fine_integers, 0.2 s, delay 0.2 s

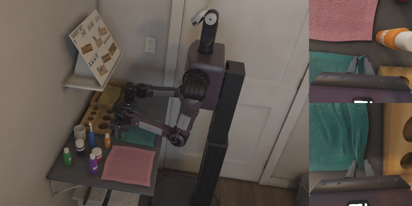R 459 -105 15, 0 0 -100, 100 3 0, 23. L 451 114 15, 0 0 -100, 100 4 0, 21. Base. Camera 73 1323 1160, 13 -81 -57, -98 -20 7
45915,-10482,1547,-21845,-22531,-39,2318,45070,11431,1549,-21779,-22594,-31,2113,0,0,0

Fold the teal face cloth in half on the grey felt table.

45925,-10535,1272,-21840,-22527,-28,1818,45155,11433,1189,-21786,-22581,-39,1813,6,-17,0
